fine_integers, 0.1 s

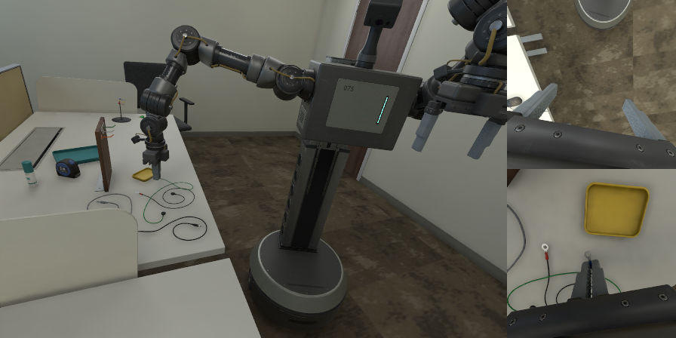R 171 -713 40, 0 0 -100, -100 8 0, 5. L 544 11 413, 0 0 -100, 0 100 0, 110. Camera 1007 -397 549, -89 5 -45, -1 99 13
17071,-71320,4015,21335,-23040,6,453,54432,1121,41316,-3,-31413,-14,11000

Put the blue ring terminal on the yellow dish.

15149,-73405,6685,19675,-24692,-147,9,54418,1159,41324,9,-31415,-3,11000
